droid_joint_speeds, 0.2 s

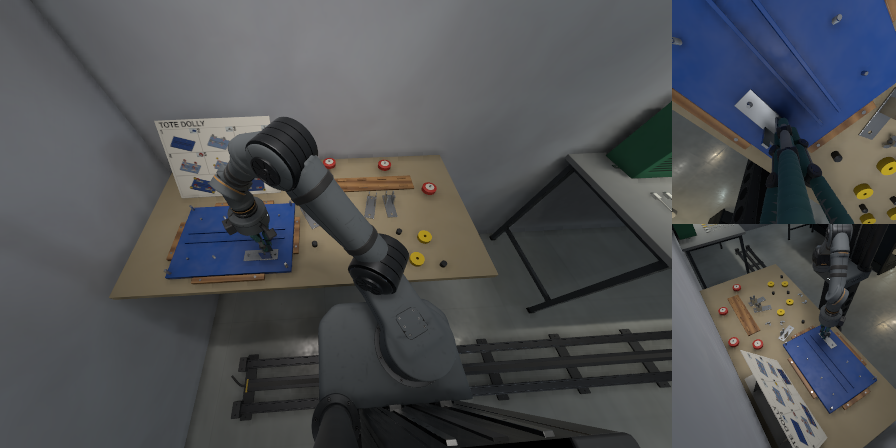R joints -23 -36 36 101 -13 50 -45, 399 382 55, -2 -1 -100, 100 -1 -2, 10. Torso joints 731. Base. Camera 11 164 734, 56 -4 -83, -6 -100 0

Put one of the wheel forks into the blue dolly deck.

[0.00, 0.00, 0.01, 0.00, 0.01, -0.02, 0.00, 0.84, 0.000, 0.000, 0.000, 0.00]
